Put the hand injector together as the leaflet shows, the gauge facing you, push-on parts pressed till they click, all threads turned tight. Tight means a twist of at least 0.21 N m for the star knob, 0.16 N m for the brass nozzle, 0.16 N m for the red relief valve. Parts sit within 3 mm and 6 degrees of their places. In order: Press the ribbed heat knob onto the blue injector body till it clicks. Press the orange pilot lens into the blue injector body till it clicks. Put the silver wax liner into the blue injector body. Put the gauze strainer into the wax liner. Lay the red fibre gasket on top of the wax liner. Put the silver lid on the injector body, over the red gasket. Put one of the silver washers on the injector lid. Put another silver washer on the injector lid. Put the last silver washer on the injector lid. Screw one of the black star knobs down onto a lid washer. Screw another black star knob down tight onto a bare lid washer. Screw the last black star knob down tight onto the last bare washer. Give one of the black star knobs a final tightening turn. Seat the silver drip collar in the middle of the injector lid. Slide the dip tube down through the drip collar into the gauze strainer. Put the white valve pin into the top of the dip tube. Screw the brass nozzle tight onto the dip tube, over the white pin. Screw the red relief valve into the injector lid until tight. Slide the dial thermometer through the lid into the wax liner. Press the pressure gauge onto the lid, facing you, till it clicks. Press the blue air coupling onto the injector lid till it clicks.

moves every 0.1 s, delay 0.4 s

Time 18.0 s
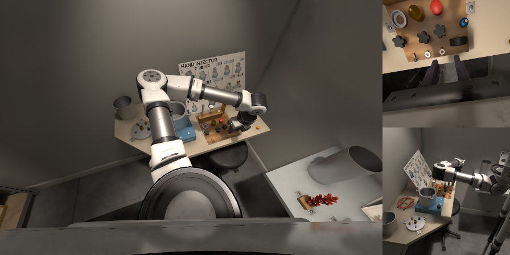C555 R564641344494599516593500538035e482567335 E499555

R549508522500495499500e550512500
R540509520501496499500
R529511515501497500500
R516513509
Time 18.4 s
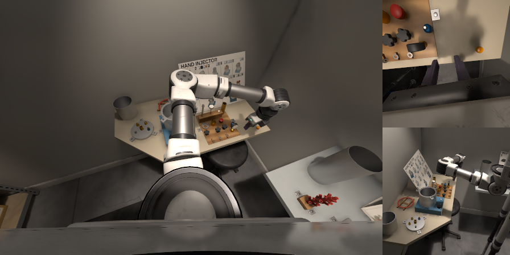C555 R587642352492599515589500545035e505570338 E499555

R507507505
hold
hold
hold
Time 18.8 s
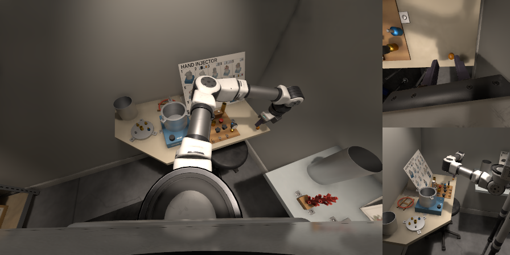C555 R601647359491598515587501550035e519575337 E499555

R499509500500500499497
R499517499
R499521498
R500518499
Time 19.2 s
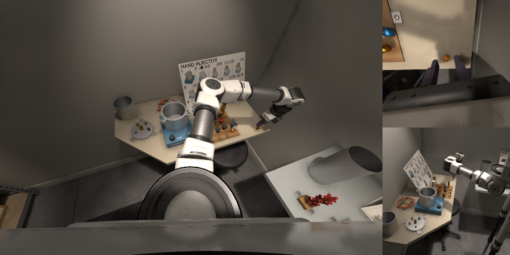C555 R602648359491598515587500550035e519575337 E499555

R500511499
R500504500
hold
hold
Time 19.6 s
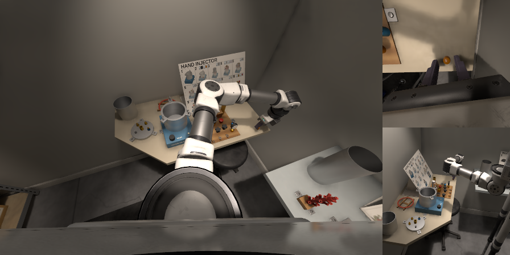C555 R602654359492599515587500550032e519579337 E499555

hold
hold
R500500500500500500468
hold
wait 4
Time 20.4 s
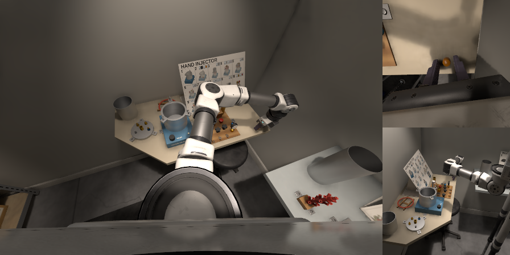C555 R602656359492599515587499550032e519579337 E499555

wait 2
R498484500
R495468499
R488460498
R481464496
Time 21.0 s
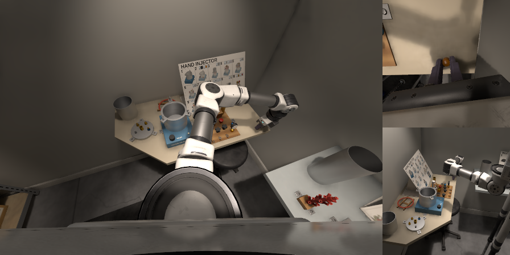C555 R602656359492599515587499550017e519579337 E499555

R470470496
R461475494500500501500
R452482492
R447488491
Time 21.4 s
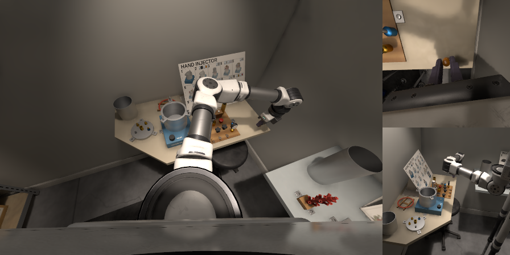C555 R599644358492598515587499550017e514572338 E499555

R444494491e444494493
R444497491e445497490
R444498491e447498487
R444497491
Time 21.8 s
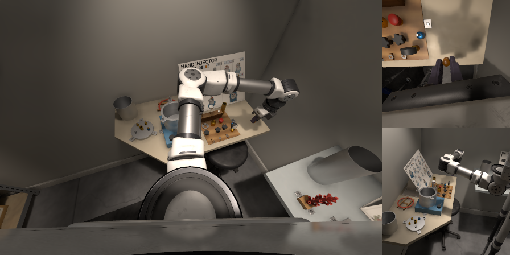C555 R583635355492598516587499549017e495565337 E499555

R443498491
R443499491
R444499491500499501500
R444499491
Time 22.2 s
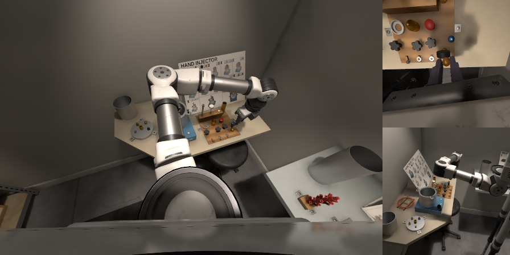C555 R560633351492598515587499550017e473563332 E499555

R444498491
R444499491
R444501490
R446503491e459502454
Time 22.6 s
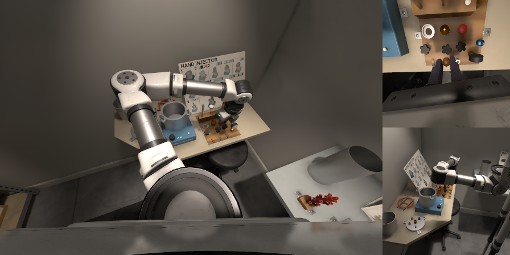C555 R537632347492598516587499550017e452561320 E499555

R452507492e467505458
R460512494e474506464
R472516495e484507476
R484517497
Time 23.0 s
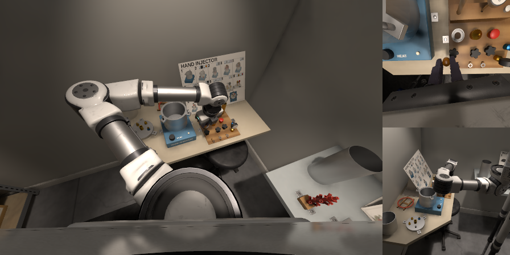C555 R512632343491598516587500550017e433560302 E499555

R494512499
R498505500
hold
hold
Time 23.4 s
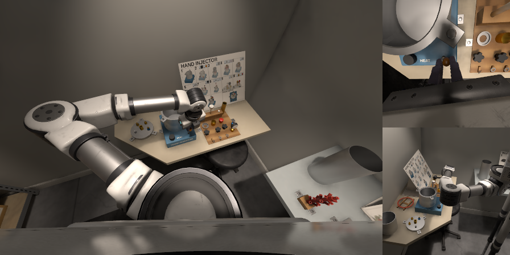C555 R500638341491598515586500550017e426563291 E499555

R500501500
R501503500499500499500
R501505500
R501506500
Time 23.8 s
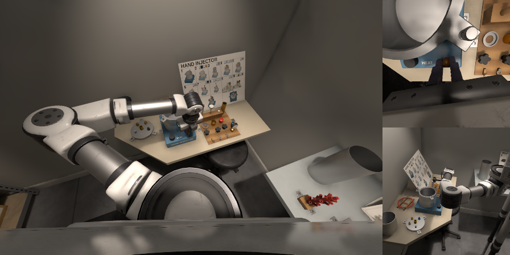C555 R499639341491598516586500550017e425563291 E499555

R500506500
R500506500
R500506500
R500507500
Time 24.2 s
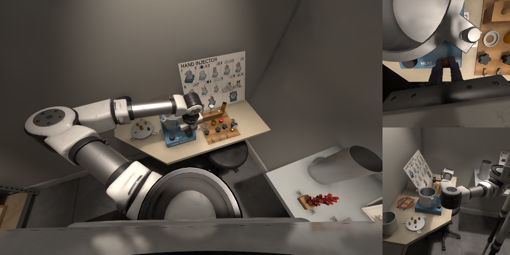C555 R499641341492599515586500550017e425565291 E499555

R500507500
R500508500
R500510500
R500512500
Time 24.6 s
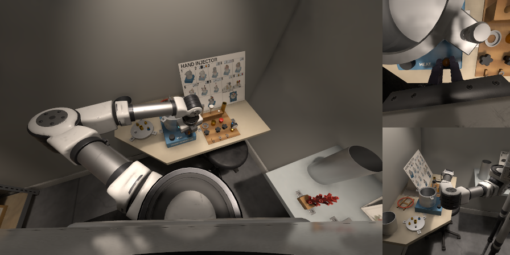C555 R499643341492599515586499550017e425566292 E499555

R500501501500500500500
R500500501499500500500
hold
hold
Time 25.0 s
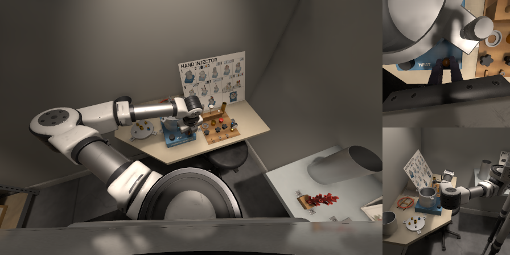C555 R499644341492598516586499550017e426566293 E499555

hold
hold
R500499501500500500540
R499499501500500500540
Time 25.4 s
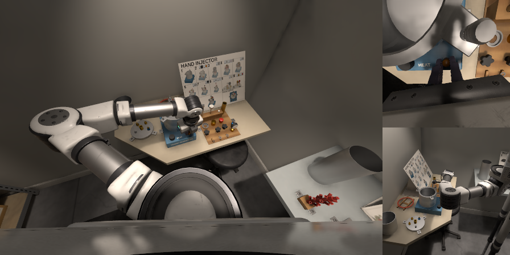C555 R499643340492599514586500550017e426566292 E499555

R499499501500500500540
R499499501500500500540
R499499501500500500540
R500500500500500500535
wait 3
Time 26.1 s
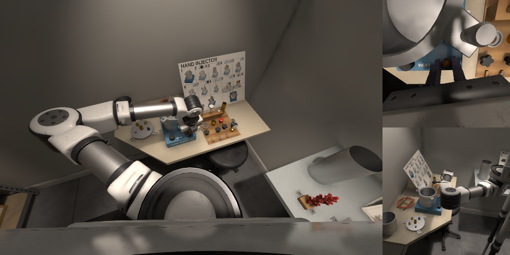C555 R499643341492599514586500550045e426566292 E499555

R500490499
R500474499
R500458500
R500449500
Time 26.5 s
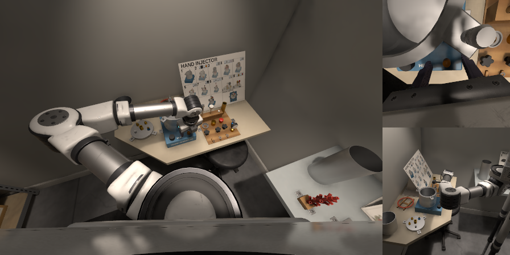C555 R499643341492599514586500550066e426566292 E499555

R498448501
R495452502
R490460505499499500500
R484468507499498500500
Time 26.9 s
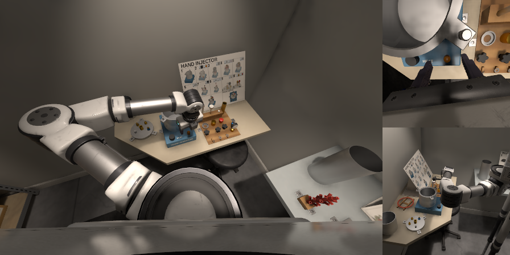C555 R499631341492599515586499550066e426557289 E499555

R475476512499497499500
R467483516499496498500
R459491520498495498500
R454499522498494499500
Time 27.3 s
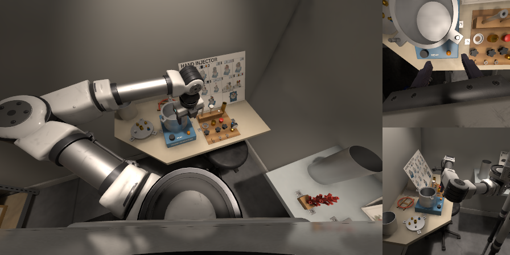C555 R497613342492599514586500551066e425550284 E499555

R451505523498493499500
R451508523499493498500
R450509524499494498500
R450510524499494499500
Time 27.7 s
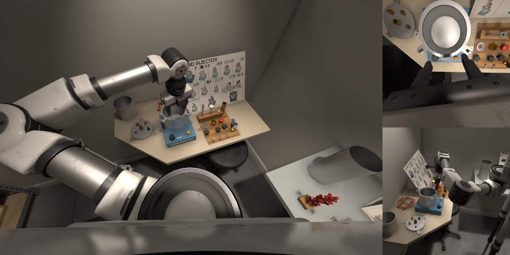C555 R480607350494599511582499557066e422551277 E499555

R450510524498494499500
R451510524498494499500
R451509524498494499500
R451510524499494499500
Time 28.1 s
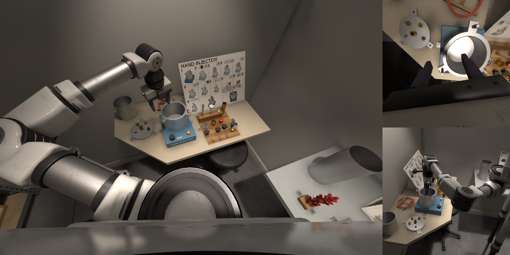C555 R460611359496600509577498564066e420556274 E499555

R451509524499494499500
R451510524498493499500
R451510524498494499500
R451511524498494499500
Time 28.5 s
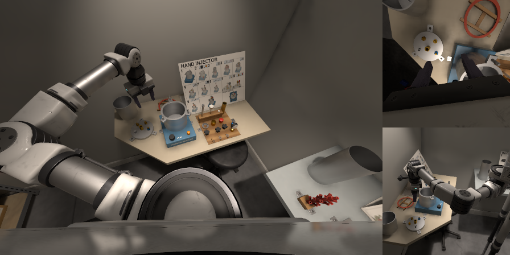C555 R442614367497600505572498570066e420560277 E499555

R453512523499494499500
R458514522499494499500
R466515518499496500500
R477515513499497500500
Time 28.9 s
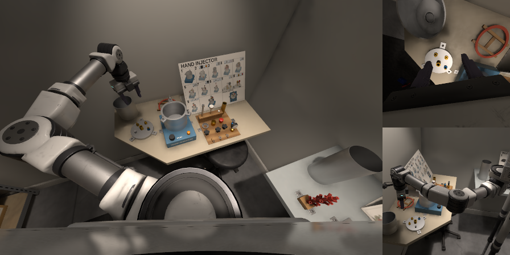C555 R419619377499600502565499576066e423564286 E499555

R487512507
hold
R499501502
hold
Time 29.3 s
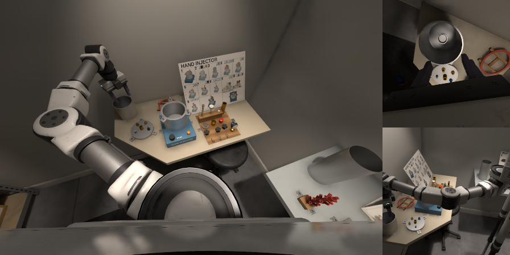C555 R405624384501600500559500580066e428568297 E499555

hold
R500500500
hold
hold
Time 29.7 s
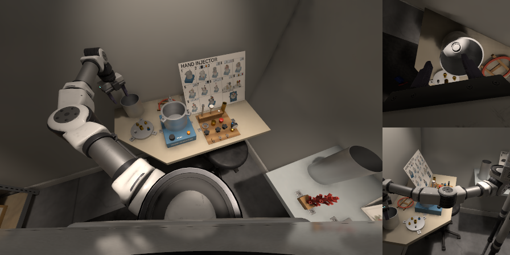C555 R403626384501600500559500581066e429569298 E499555

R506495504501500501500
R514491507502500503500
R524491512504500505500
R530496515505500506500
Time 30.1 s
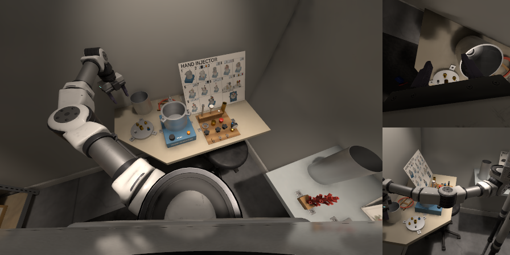C555 R403626384500600500559500581066e429569298 E499555

R534500518505500507500
R533502517505500507500
R527505514504500505500
R519507510503500503500
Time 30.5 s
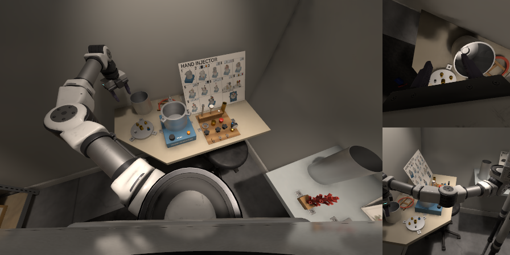C555 R410623388495600504559500581066e429566297 E499555

R510506505
R504503502
R500500500500500500500
hold
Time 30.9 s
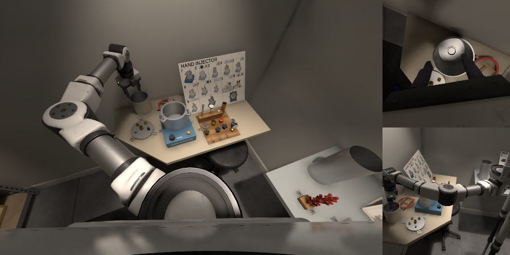C555 R422625395487599510559500581066e430566299 E499555

R500500500
R500504500
R501512500
R501518500
R500520500
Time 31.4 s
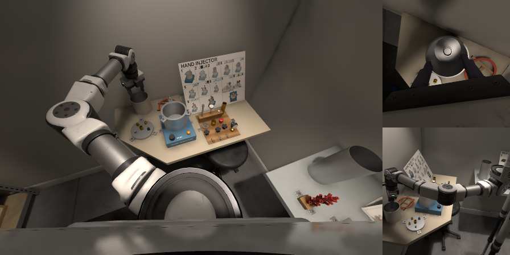C555 R423626395486598510559500581066e430566299 E499555

R500519500
R500517500
R500512500
hold
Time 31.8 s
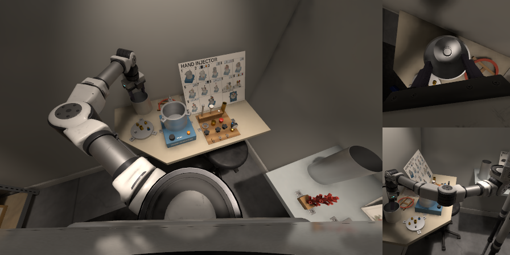C555 R424631395486599510559500581066e430569299 E499555

hold
hold
R500500500500500500519
hold
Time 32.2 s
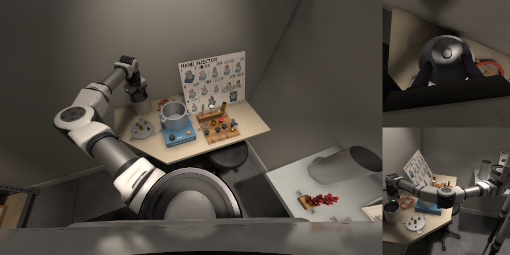C555 R424637395486599510559500581066e430571299 E499555

hold
hold
hold
hold
hold
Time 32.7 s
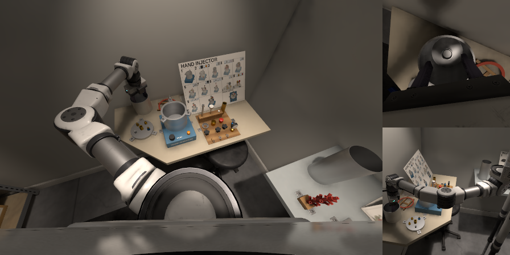C555 R424637395486599510559500581081e430571299 E499555

hold
R500482500
R500464500
R501448498
R503447494e499477494
R508449488
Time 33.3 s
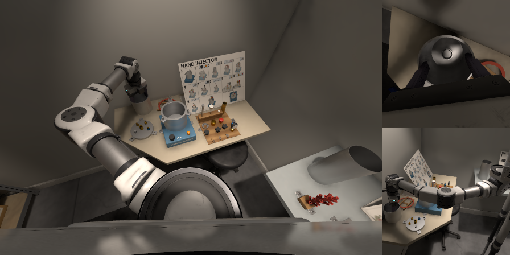C555 R424633395486599510559500581082e430570299 E499555

R513454480
R520458471
R526462465
R533468462500500501500
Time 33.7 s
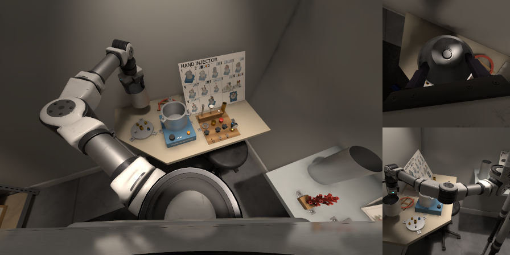C555 R425615393486599510559500581082e429561297 E499555

R537473462
R542477464
R545478467
R549480471
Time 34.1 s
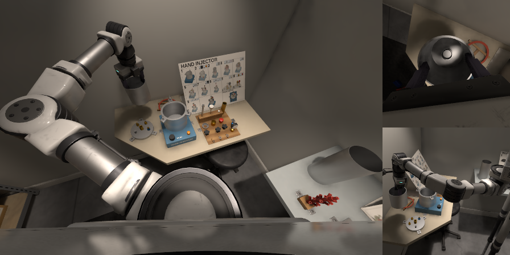C555 R435600380486598511559500581082e426551286 E499555

R551481474
R553484479
R552489483
R547496488
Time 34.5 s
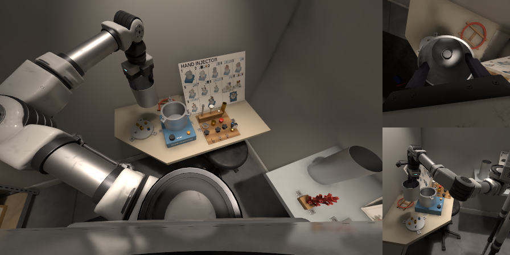C555 R456591366486598511559500581082e425544279 E499555

R538503492
R526511496
R515516498
R506511499
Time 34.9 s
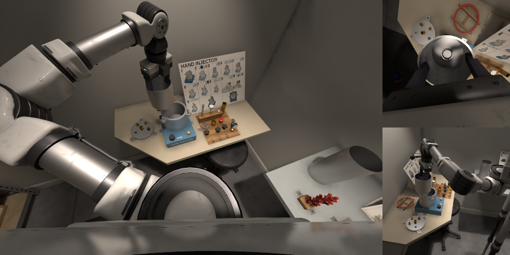C555 R475587360486598510559500581082e428539282 E499555

R502504500
hold
hold
hold
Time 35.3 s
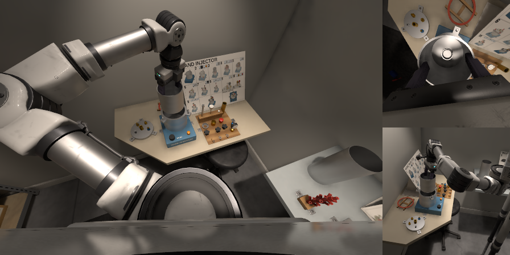C555 R481592359486598510559500581082e430540285 E499555

R499508501
R499517501500500499500
R499524501
R500525500
R500530500
R501536500
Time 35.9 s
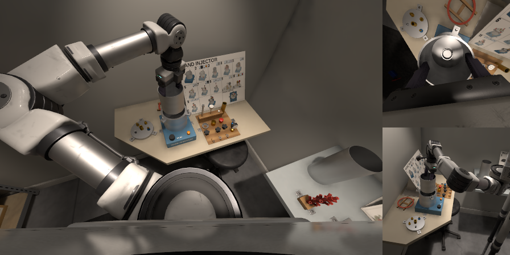C555 R480596360486599510559500581082e429542286 E499555

R501540500
R501539500
R500532500
R500523500
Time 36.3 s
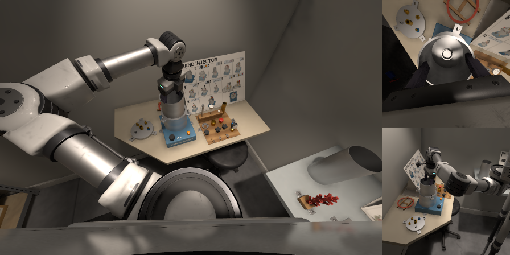C555 R480609360487599510559500581082e427547287 E499555

R500511500
hold
hold
R500499500500500500490
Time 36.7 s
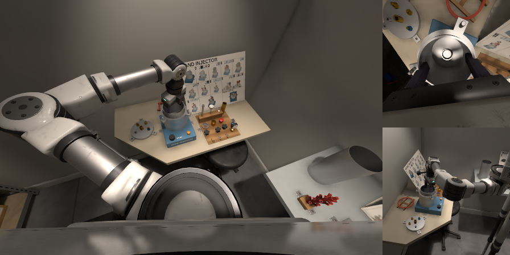C555 R481623360487599510559500581082e427554289 E499555

R500499500500500500490
R500499500500500500490
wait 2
R500500500500500500466
hold
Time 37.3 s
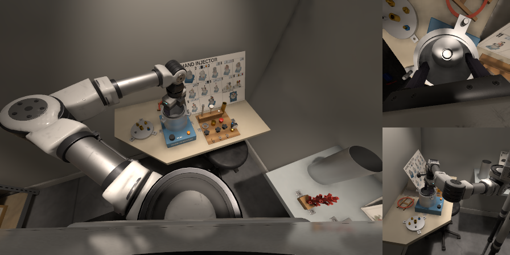C555 R481623360487599510559500581081e427554289 E499555

hold
hold
hold
hold
hold
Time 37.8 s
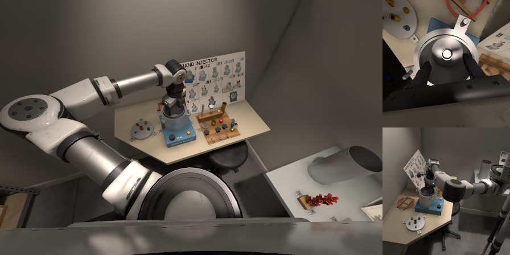C555 R481623360487599510559500581066e427554289 E499555

R500493500
R500479500
R502471501
R506472502
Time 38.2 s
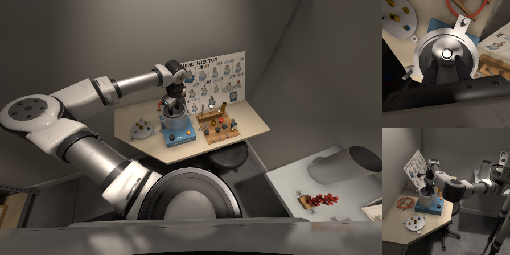C555 R481623360487599510559500581038e427554289 E499555

R514479505499500499500
R524486509
R534493513498500498500
R544500516498500498500
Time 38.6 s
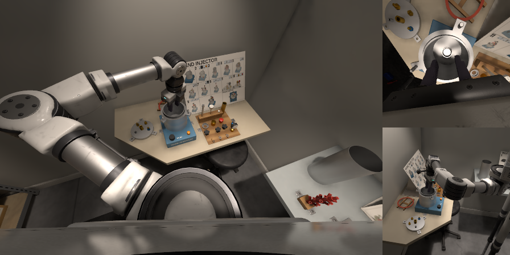C555 R482613361487599510559500581038e428549289 E499555

R549505518498500497500
R552510519498500497500
R552512519498500497500
R552513519498500497500
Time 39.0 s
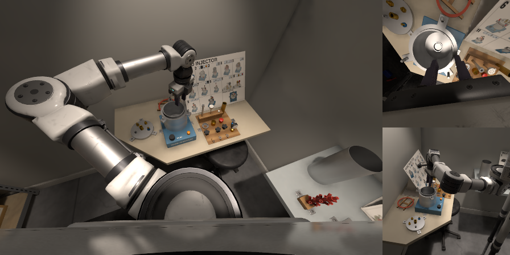C555 R497610366489599508559500581038e435548299 E499555

R552513519499500497500
R551513519499500497500
R551514519498500497500
R551515518498500497500
